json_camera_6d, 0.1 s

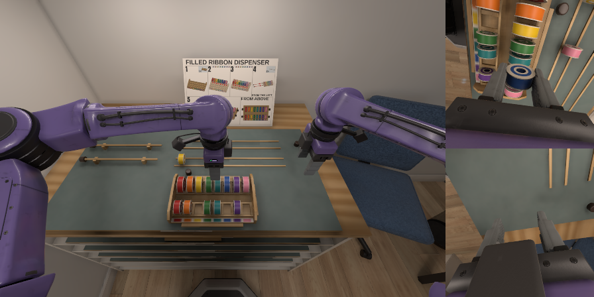R 259 44 558, 0 67 74, 0 -74 67, 57. L -22 63 543, 0 66 75, 0 -75 66, 42. Base. Camera 592, 0 -66 -75
{"right": {"position": [0.259, 0.044, 0.558], "rotation": [-1.000, 0.000, 0.001, 0.001, -0.744, 0.668], "gripper": 0.057}, "left": {"position": [-0.022, 0.063, 0.543], "rotation": [-1.000, 0.000, -0.003, -0.002, -0.752, 0.659], "gripper": 0.042}, "base": [0.000, 0.000, 0.000]}

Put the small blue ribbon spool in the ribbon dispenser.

{"right": {"position": [0.259, 0.044, 0.558], "rotation": [-1.000, 0.000, 0.001, 0.001, -0.744, 0.668], "gripper": 0.057}, "left": {"position": [0.011, 0.123, 0.525], "rotation": [-1.000, 0.000, -0.001, -0.001, -0.748, 0.664], "gripper": 0.032}, "base": [0.000, 0.000, 0.000]}
